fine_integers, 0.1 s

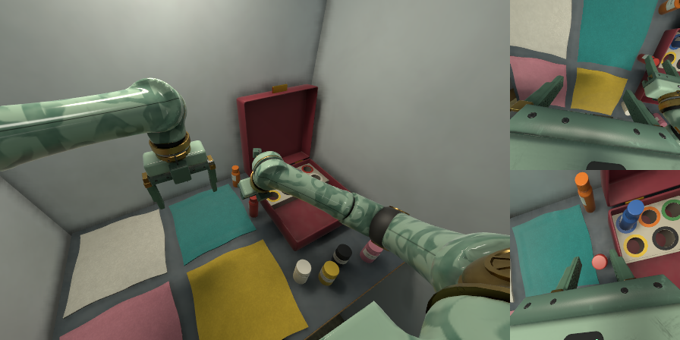R 534 -215 117, 50 1 -87, 0 -100 -1, 52. L 474 -27 265, 0 0 -100, 0 -100 0, 110. Camera 134 -36 607, 68 -32 -66, -43 -90 0
53387,-21498,11724,-30240,26,-8031,5220,47429,-2683,26481,-31413,-1,11,11000

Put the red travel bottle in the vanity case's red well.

53435,-21730,11303,-30242,27,-8022,4820,47438,-2686,26473,-31414,-3,4,11000
